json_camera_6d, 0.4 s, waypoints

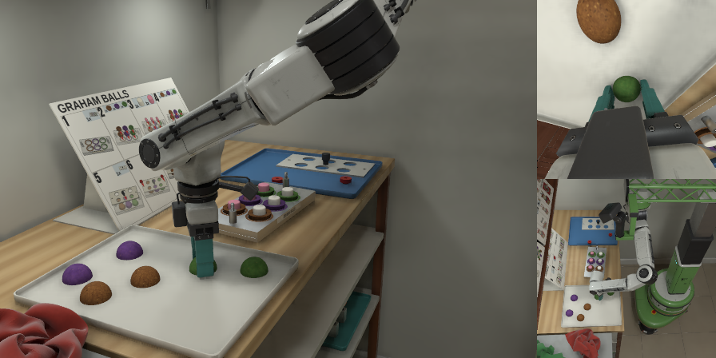R -117 147 906, 1 95 32, -26 -31 91, 49. Base. Camera 448, -1 -95 -32
{"arm": {"position": [-0.117, 0.147, 0.906], "rotation": [-0.965, 0.093, -0.245, -0.262, -0.311, 0.914], "gripper": 0.049}, "base": [0.000, 0.000, 0.000]}

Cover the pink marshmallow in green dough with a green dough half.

{"arm": {"position": [-0.117, 0.135, 0.905], "rotation": [-0.965, 0.092, -0.246, -0.262, -0.310, 0.914], "gripper": 0.044}, "base": [0.000, 0.000, 0.000]}
